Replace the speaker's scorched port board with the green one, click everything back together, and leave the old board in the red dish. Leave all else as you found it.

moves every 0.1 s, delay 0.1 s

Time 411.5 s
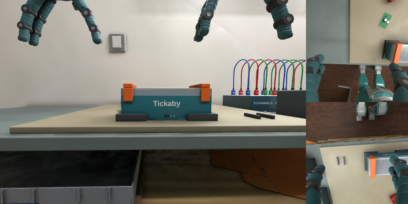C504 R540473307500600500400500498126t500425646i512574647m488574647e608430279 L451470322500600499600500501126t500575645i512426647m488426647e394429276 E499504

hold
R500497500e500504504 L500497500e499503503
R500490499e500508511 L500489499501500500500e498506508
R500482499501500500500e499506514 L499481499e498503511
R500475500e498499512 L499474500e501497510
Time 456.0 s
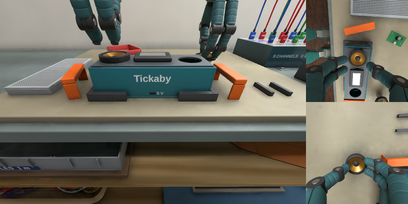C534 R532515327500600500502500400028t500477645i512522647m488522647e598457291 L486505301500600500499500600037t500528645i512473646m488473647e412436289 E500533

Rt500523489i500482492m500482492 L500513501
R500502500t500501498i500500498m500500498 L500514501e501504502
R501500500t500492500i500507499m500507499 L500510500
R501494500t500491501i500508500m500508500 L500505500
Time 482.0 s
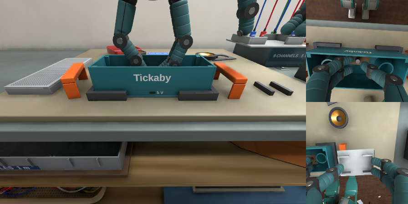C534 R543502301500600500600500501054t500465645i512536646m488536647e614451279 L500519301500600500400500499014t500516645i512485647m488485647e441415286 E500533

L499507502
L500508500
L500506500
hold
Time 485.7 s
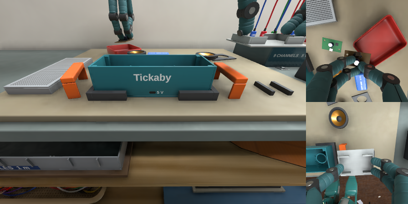C534 R543502301500600500600500501054t500465645i512536646m488536647e614451279 L480511353500600499531501595000t500510645i512489647m488500644e433442297 E500533

L491509525501528500500
L494512517501519500500
L497508509501509500500t500493497i500513495m500501500
L499503503t500497499i500510496m500498501
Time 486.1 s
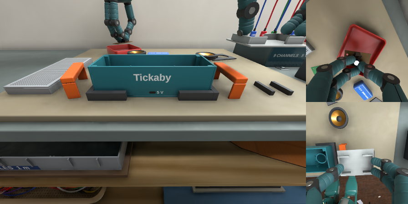C534 R543502301500600500600500501054t500465645i512536646m488536647e614451279 L476515363500600499563500578000t500510645i512489647m488500644e438449299 E500533

Lt500498499i500509496m500497501
Lt500497499
L500501500
L499505501i500508497
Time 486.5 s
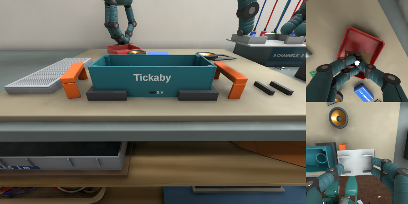C534 R543502301500600500600500501054t500465645i512536646m488536647e614451279 L476515363500600500563500578001t500512645i512490647m488497645e437449299 E500533

L498511501
L499514501
L500514501
L500511500
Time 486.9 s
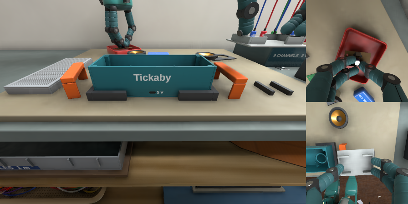C534 R543502301500600500600500501054t500465645i512536646m488536647e614451279 L476520363500600500563500578002t500512646i512490647m488497645e438452299 E500533

L500508500
L500505500
hold
hold
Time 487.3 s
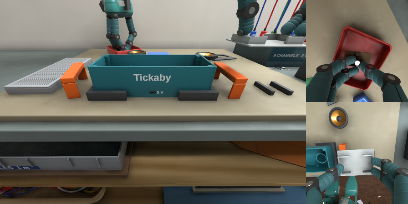C534 R543502301500600500600500501054t500465645i512536646m488536647e614451279 L476523363500600500563500578002t500512646i512490647m488497645e438453299 E500533

L500500500i500506498
Lt500499499i500502499
L500499500t500501500i500499500m500499500
L500497500t500502500i500498500m500497500
L500487500500501500500t500503500i500497500m500496500
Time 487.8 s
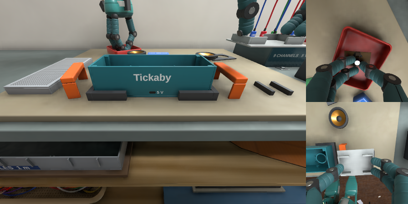C534 R543502301500600500600500501054t500465645i512536646m488536647e614451279 L476522363500600500563500578004t500514646i512488647m488496645e438453299 E500533

L499478499500503500500t500504500i500496500m500495500
L499479495500514500500m500491501
L498488490500525500500
L498495487500532500500m500494502
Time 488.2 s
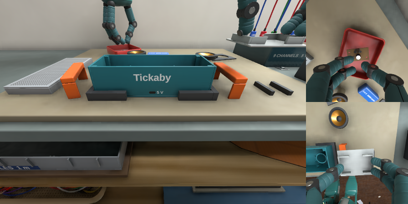C534 R543502301500600500600500501054t500465645i512536646m488536647e614451279 L476515361500600500577500564014t500517646i512485647m488488645e435448298 E500533

L497498486501535500500m500496501e482491496
L498500485501537500500
L498500485500537500500
L498501486500536500500
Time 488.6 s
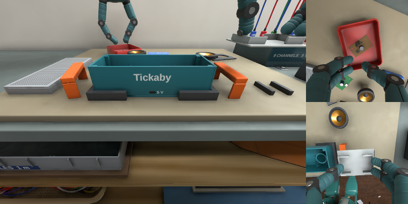C534 R543502301500600500600500501054t500465645i512536646m488536647e614451279 L475514355500600500599500516016t500518646i512484647m488484646e427445297 E500533

L497501486500536500500
L497501486500537500500
L497501485500537500500
L498500485500536500500
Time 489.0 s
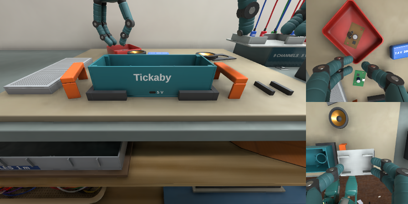C534 R543502301500600500600500501054t500465645i512536646m488536647e614451279 L474515349500600500593500462016t500518646i512484647m488484646e421445295 E500533

L497500486500536500500e489497496
L497501486500537500500
L497500486500537500500
L498502485500536501500
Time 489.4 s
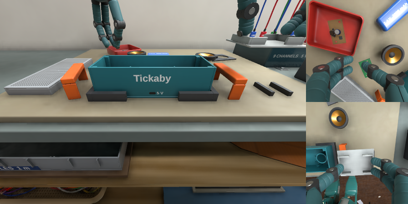C534 R543502301500600500600500501054t500465645i512536646m488536647e614451279 L472516343500600500560500420016t500518646i512484647m488484646e416445294 E500533

L498500486501536500500
L498500486500537500500
L497500486500537500500
L497501486500536500500e491499496
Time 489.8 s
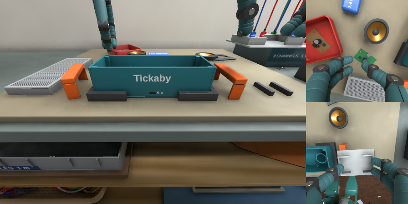C534 R543502301500600500600500501054t500465645i512536646m488536647e614451279 L472516336500600500510500400016t500518646i512484647m488484646e411446292 E500533

L497502486500535500500e491499496
L498506489500528501500e494502498
L499511493500519501500e497506500
L500508497500509500500e497503499
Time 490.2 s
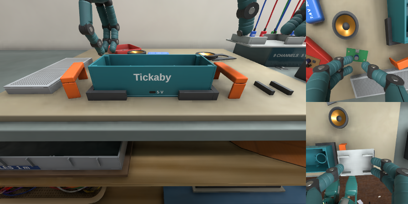C534 R543502301500600500600500501054t500465645i512536646m488536647e614451279 L471518332499600500469500405016t500518646i512484647m488484646e408446291 E500533

hold
hold
hold
L499503502
L499507503
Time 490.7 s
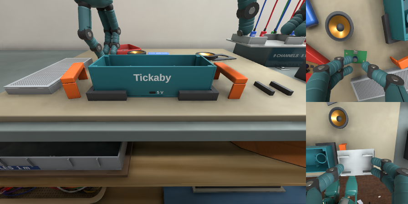C534 R543502301500600500600500501054t500465645i512536646m488536647e614451279 L471519332500600500467500406016t500518646i512484647m488484646e408447291 E500533

L499509503
L499509502500501500500
L499508502
L500508501
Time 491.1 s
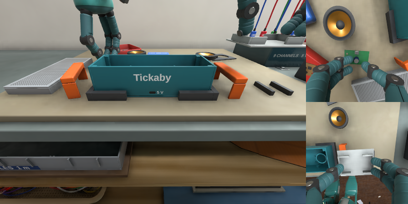C534 R543502301500600500600500501054t500465645i512536646m488536647e614451279 L470523332500600500466500406016t500518646i512484647m488484646e409449291 E500533

L500505500
hold
hold
Lt500495500i500506499m500505500
hold
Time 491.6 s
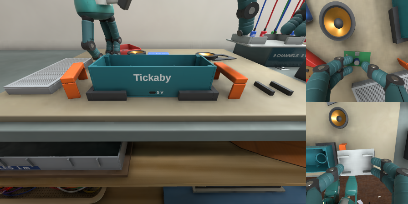C534 R543502301500600500600500501054t500465645i512536646m488536647e614451279 L470524333500600500466500406016t500517646i512484647m488484646e409450292 E500533

Lt500499500i500506500
L500501500t500502500i500499500m500505500
Li500499500m500505500
Lm500505500
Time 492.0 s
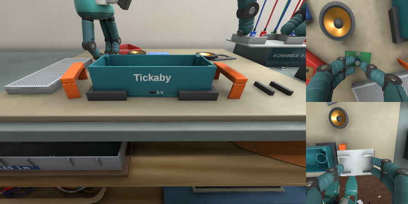C534 R543502301500600500600500501054t500465645i512536646m488536647e614451279 L470524333500600500466500406008t500515645i512488647m488490647e409450292 E500533

Lm500505500
Lt500496499i500504499m500502499
Lt500491497i500507497m500504497
Lt500488495i500510496m500507496
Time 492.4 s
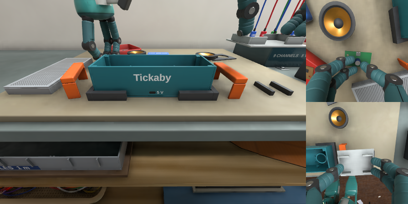C534 R543502301500600500600500501054t500465645i512536646m488536647e614451279 L470524333500600500466500406005t500514645i512489646m488495646e409450292 E500533

Lt500490496
Li500510497
hold
Li500510496m500501500
